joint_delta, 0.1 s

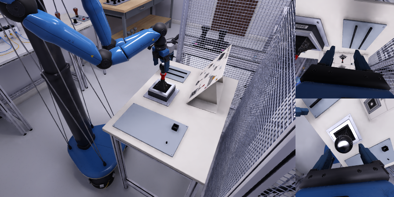R joints -41 37 77 1 -107 166, 516 165 224, 7 9 -99, 82 -57 1, 84. L joints 35 5 101 24 -87 -51, 506 400 126, 48 -17 -86, 33 95 0, 60. Torso joints 845. Base. Camera 686 -707 786, -20 70 -68, 96 28 0

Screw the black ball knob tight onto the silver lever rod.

R517423657527494490500 L500500499500500500500 B500500500
